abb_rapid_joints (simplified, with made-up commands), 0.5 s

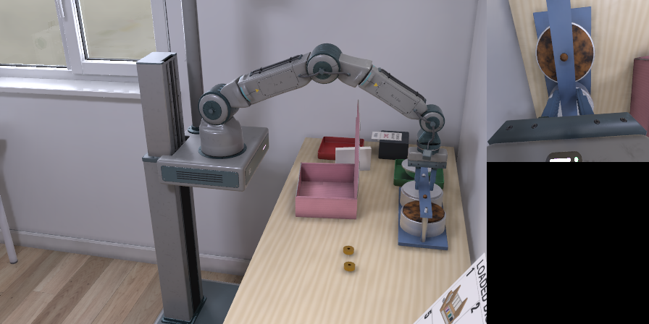R joints 6 60 9 64 -10 57 -87, 721 -12 119, 0 -1 -100, -100 -3 0, 31. Torso joints 598. Base. Camera 634 -1629 958, -27 86 -43, 96 27 -5
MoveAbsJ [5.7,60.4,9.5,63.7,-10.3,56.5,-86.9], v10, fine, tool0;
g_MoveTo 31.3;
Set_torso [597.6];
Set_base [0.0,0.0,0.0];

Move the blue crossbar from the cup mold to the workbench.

MoveAbsJ [6.1,57.5,9.8,63.9,-10.1,59.1,-87.2], v30, fine, tool0;
g_MoveTo 0.3;
